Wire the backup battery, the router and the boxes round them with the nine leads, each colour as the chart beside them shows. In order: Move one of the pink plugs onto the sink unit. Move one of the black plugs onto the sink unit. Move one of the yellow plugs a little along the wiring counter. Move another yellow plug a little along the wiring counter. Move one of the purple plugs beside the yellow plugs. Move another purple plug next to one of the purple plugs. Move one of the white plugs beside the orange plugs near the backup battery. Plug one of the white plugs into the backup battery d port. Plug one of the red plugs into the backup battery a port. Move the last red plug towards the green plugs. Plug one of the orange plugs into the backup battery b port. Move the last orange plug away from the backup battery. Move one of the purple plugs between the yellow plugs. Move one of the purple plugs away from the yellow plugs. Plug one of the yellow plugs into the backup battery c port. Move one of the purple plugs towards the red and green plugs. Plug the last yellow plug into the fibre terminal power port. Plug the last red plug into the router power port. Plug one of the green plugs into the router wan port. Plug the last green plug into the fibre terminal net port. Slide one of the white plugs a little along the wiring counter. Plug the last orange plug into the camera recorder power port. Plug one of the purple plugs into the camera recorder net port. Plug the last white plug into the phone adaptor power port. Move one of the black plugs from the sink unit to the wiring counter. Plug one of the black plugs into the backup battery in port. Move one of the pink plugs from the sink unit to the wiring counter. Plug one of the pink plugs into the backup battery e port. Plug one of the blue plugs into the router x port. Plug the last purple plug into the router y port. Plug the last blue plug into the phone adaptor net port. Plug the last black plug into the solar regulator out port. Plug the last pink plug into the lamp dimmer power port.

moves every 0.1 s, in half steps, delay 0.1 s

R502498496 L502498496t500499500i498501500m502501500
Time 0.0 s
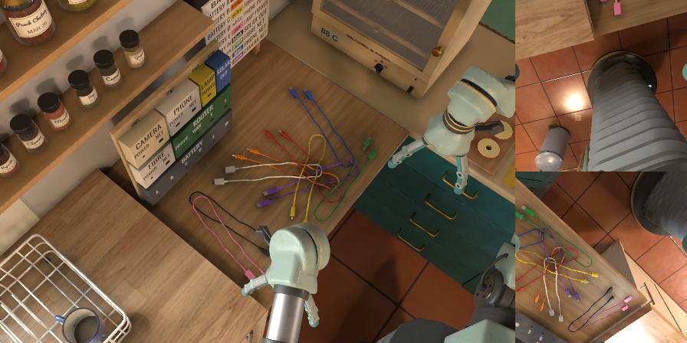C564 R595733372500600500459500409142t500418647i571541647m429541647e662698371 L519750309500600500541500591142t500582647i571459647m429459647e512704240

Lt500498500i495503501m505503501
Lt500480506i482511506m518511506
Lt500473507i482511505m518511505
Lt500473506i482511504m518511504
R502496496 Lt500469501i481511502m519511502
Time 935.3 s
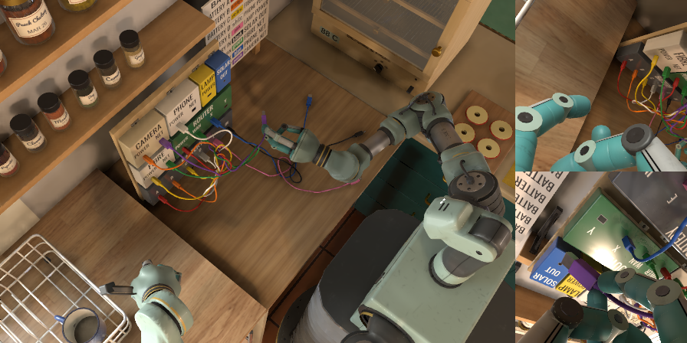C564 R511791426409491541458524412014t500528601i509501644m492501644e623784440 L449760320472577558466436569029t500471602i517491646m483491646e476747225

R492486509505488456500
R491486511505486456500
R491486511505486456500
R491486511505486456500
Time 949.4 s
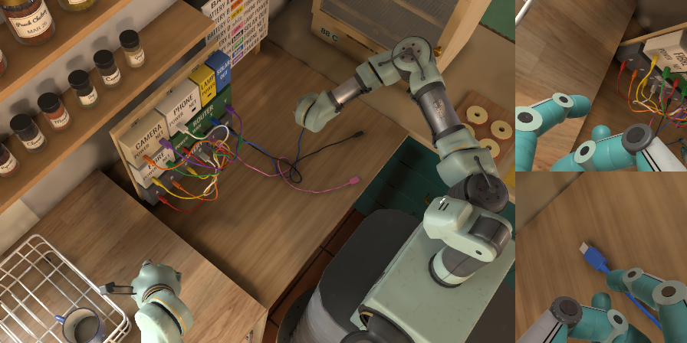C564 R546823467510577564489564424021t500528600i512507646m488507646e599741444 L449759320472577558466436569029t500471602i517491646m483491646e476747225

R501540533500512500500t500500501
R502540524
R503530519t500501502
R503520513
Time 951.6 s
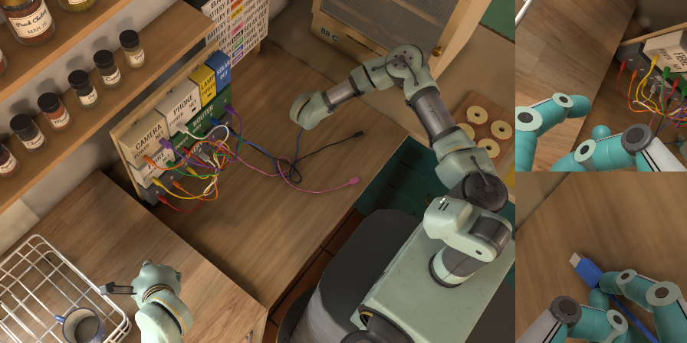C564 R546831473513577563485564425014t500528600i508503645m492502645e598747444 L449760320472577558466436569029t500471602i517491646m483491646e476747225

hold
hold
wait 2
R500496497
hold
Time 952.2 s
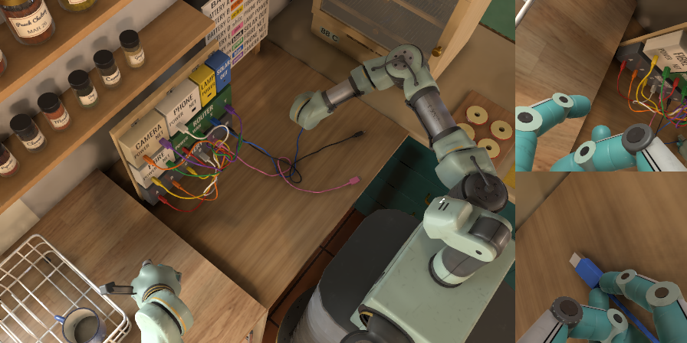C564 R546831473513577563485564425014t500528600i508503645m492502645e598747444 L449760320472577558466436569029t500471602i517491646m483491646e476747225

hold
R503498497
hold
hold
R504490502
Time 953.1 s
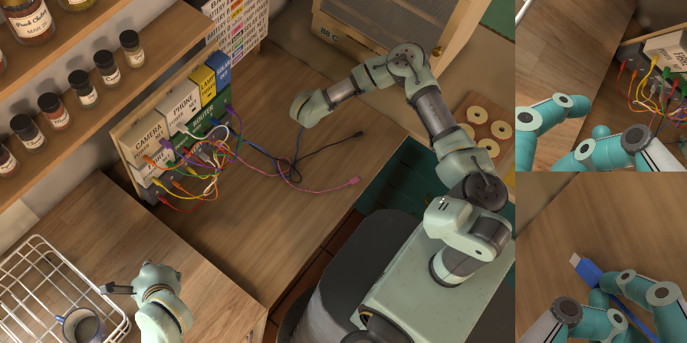C564 R546826473513577563485564425014t500527600i508503645m492502645e599744444 L449760320472577558466436569029t500471602i517491646m483491646e476747225

R518412550494500502500
R522396560494498502500
R524384563494494502500
R522374557494488502500
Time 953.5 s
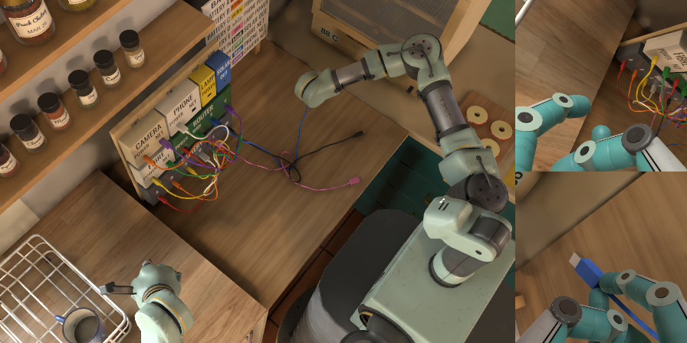C564 R549812482512579561485562423014t500528600i508503645m492502645e607737445 L449759320472577558466436569029t500471602i517491646m483491646e476747225

R517366546494480502500
R509360526496474501500
R502360509497468500500e546442493
R491366489499464498500
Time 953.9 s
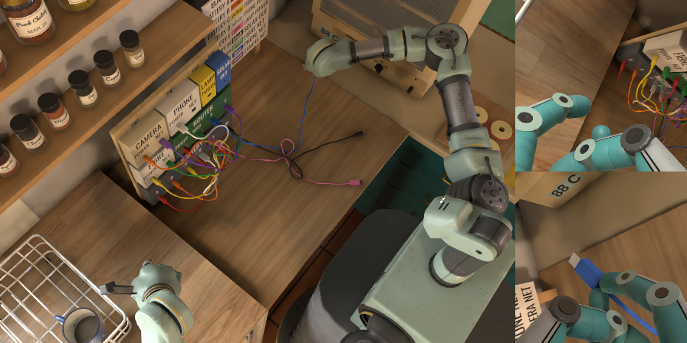C564 R550790488503581559494559420014t500527600i508503645m492502645e618729445 L449759320472577558466436569029t500471602i517491646m483491646e476747225

R482376476499460498500
R472392463499456498500
R467406455497452500500
R461418447497450500500
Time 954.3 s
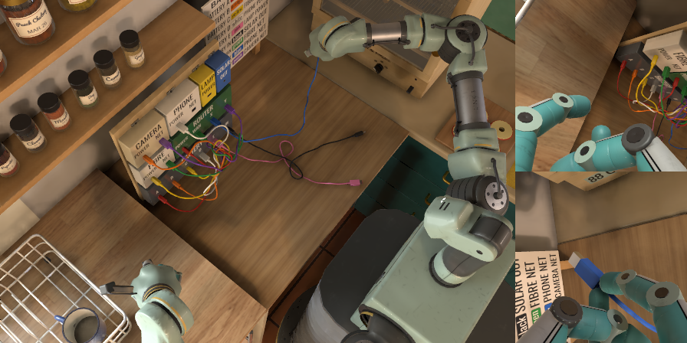C564 R546772483490581558514558420014t500528600i508503645m492502645e623721444 L449760320472577558466436569029t500471602i517491646m483491646e476747225

R455426441498450501500
R449434433500450500500
R443440425500450500500
R435446416500450500500
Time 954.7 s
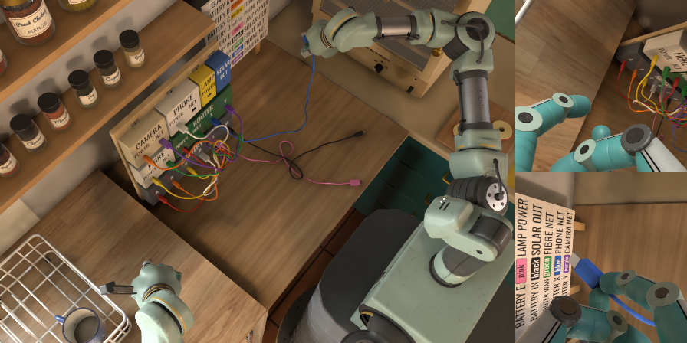C564 R538761473475582552535558427014t500528600i508503645m492502645e623718443 L449759320472577558466436569029t500471602i517491646m483491646e476747225

R431452409497452500500
R425458401500456500500
R421464394500460500500e440472485
R416474390500464500500e431472483
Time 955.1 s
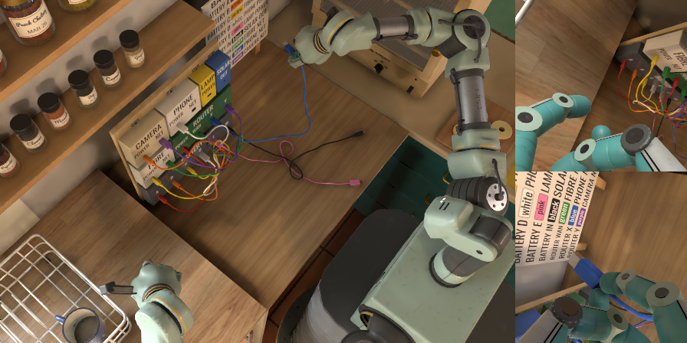C564 R525755458463582544553558438014t500527600i508503645m492502645e617714441 L449759320472577558466436569029t500471602i517491646m483491646e476747225

R415482389498464501500e424476481
R410492390498466501500
R407502393500466500500
R404510398500472500500
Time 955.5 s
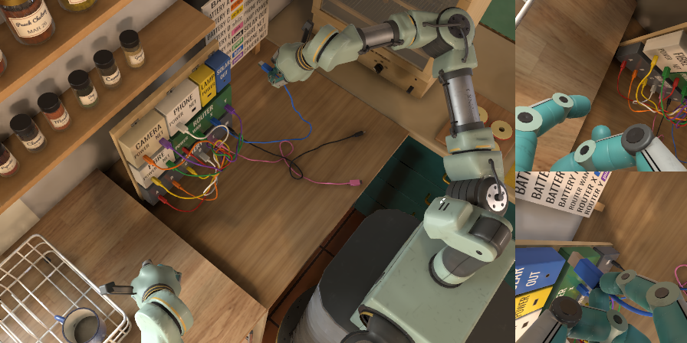C564 R511753440455582536564557449014t500528600i508503645m492502645e605711438 L449759320472577558466436569029t500471602i517491646m483491646e476747225

R401516403502480499500
R397522409504490499500
R396526417506500498500
R404528426509508498500
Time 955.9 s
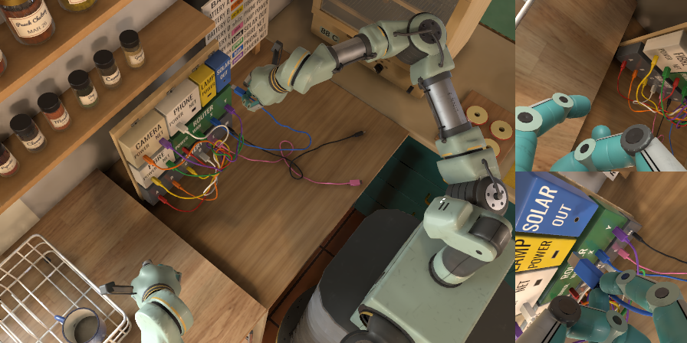C564 R494757425454582534569557455014t500527600i508503645m492502645e587710431 L449760320472577558466436569029t500471602i517491646m483491646e476747225

R415526439509512498500
R430522451507510499500
R446518464506508498500
R462512477504506499500
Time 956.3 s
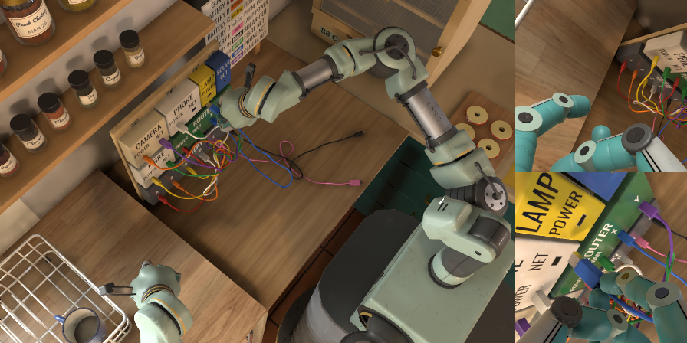C564 R481761416457581540567558454014t500528600i508503645m492502645e571710422 L449760320472577558466436569029t500471602i517491646m483491646e476747225

R476506484
R487502490
R496500495
hold
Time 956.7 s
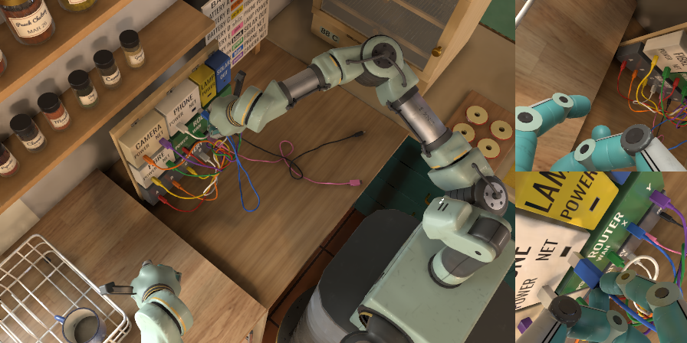C564 R477762414458581541567558453014t500528600i508503645m492502645e567711418 L449760320472577558466436569029t500471602i517491646m483491646e476747225

hold
hold
hold
hold
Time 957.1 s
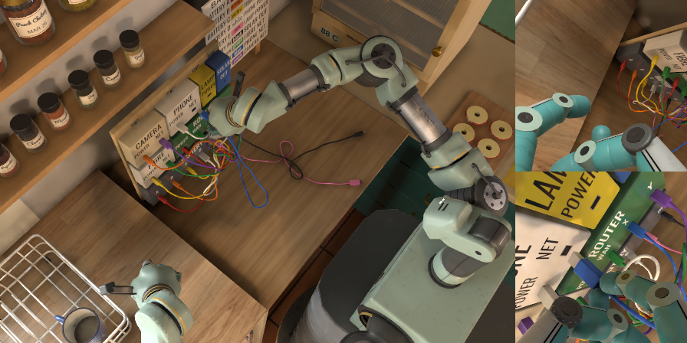C564 R477762414458581541566558453014t500527600i508503645m492502645e567711418 L449760320472577558466436569029t500471602i517491646m483491646e476747225

hold
R506496500
hold
hold
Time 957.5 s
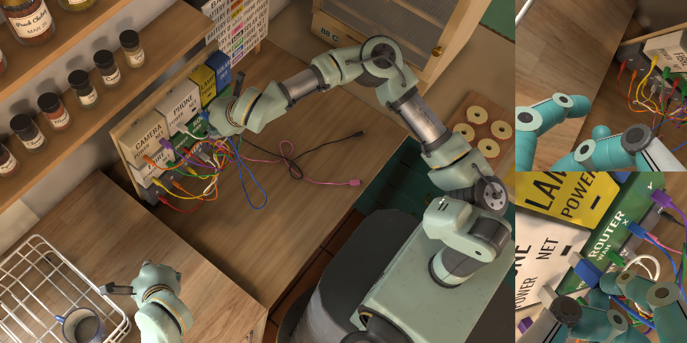C564 R477762414458581541566558453014t500528600i508503645m492502645e567711418 L449760320472577558466436569029t500471602i517491646m483491646e476747225

hold
hold
hold
hold
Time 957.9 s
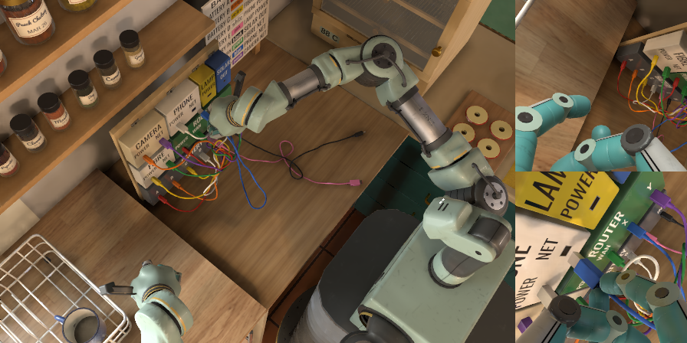C564 R477762414458581541566558453014t500527600i508503645m492502645e567711419 L449760320472577558466436569029t500471602i517491646m483491646e476747225

hold
hold
R500498503497502503500
R497500505493502504500
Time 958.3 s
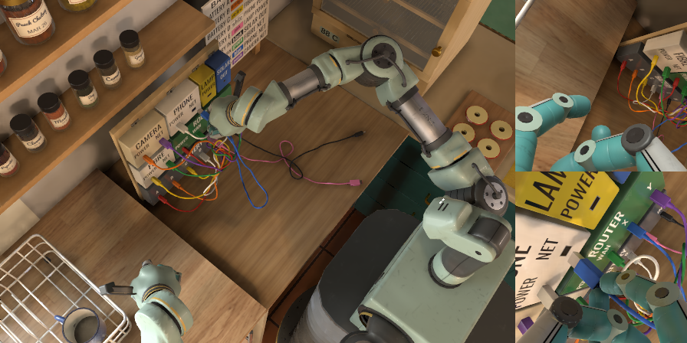C564 R477762414458581541566558453014t500528600i508503645m492502645e567711419 L449760320472577558466436569029t500471602i517491646m483491646e476747225

R494500508490502506500
R494500508490502506500
R497500505492502506500
hold
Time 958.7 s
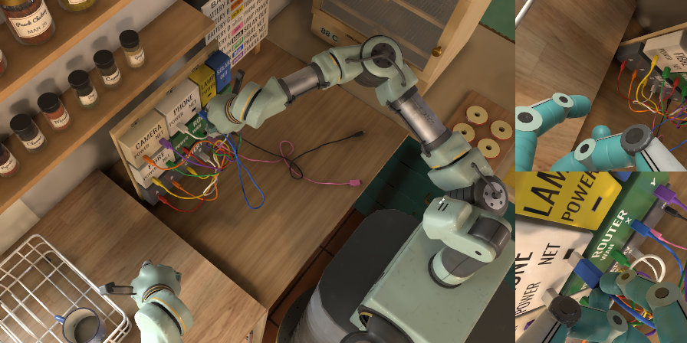C564 R476763415456582537564558449014t500528600i508503645m492502645e567713420 L449760320472577558466436569029t500471602i517491646m483491646e476747225

hold
hold
hold
hold
R500498503499500498500
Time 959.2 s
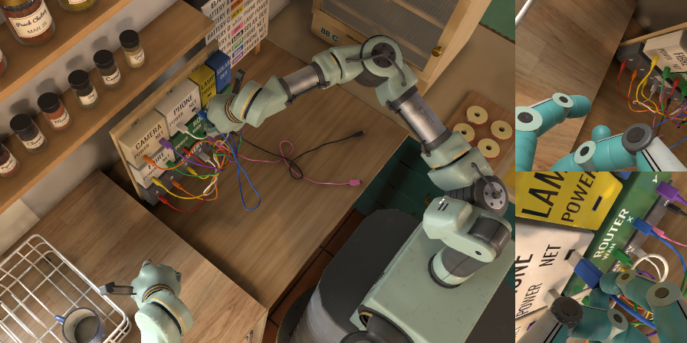C564 R476763415455581537563558449014t500528600i508503645m492502645e568713420 L449760320472577558466436569029t500471602i517491646m483491646e476747225

R497500503499498498500
R493502504
R493504504
R494500505
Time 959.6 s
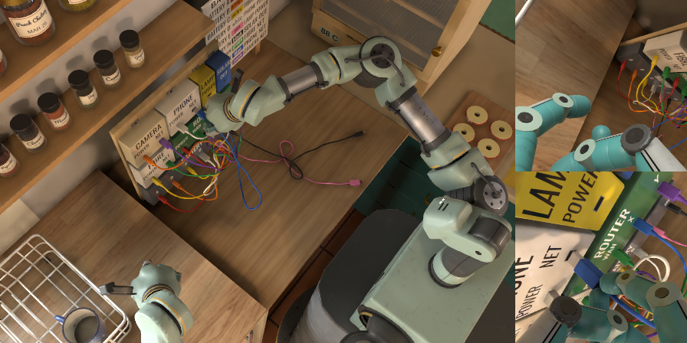C564 R474763416456582536564557449014t500528600i508503645m492502645e567714420 L449760320472577558466436569029t500471602i517491646m483491646e476747225

R497498505
hold
hold
hold
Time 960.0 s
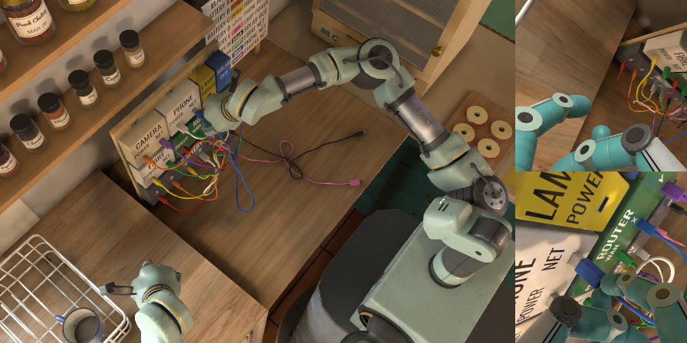C564 R474763416456582536564557449013t500527600i507504645m493504645e566714420 L449759320472577558466436569029t500471602i517491646m483491646e476747225

hold
hold
hold
hold
